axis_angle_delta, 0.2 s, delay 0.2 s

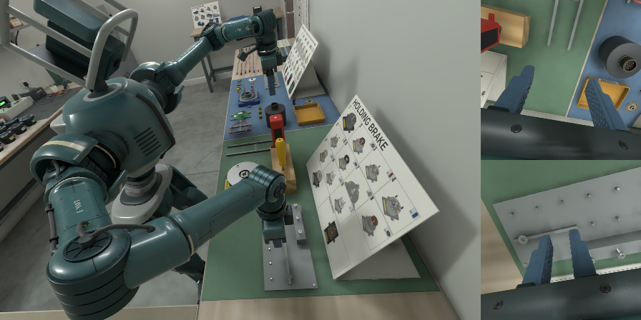R 461 -209 85, 0 1 -100, -12 99 1, 21. L 445 282 265, 0 0 -100, -12 99 0, 62. Base. Camera 526 -527 637, -24 73 -64, 97 14 -20

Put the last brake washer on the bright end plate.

right position: 2.3 -6.1 -0.5; rotation: -0.99 0.06 -0.11 0.2
left position: 0.0 0.0 0.0
